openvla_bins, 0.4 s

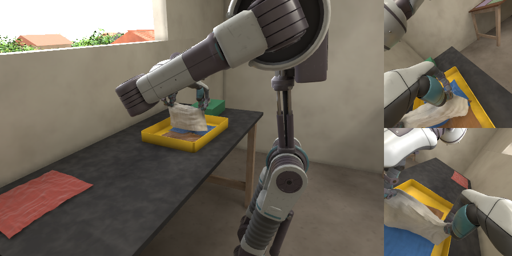R -117 -140 1517, 3 94 34, -51 31 -80, 0, tips 18 44 152, 26 61 154, 6 69 152. L 52 -110 1422, 4 94 34, -52 31 -80, 0, tips 26 -57 151, 30 -77 153, 5 -61 155. Base. Camera 565, -3 -94 -35

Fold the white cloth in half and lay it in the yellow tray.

138 138 148 128 128 128 0 128 128 128 128 128 128 128 128 128 137 138 148 128 128 128 1 128 128 128 128 128 128 128 128 128 128 128 128
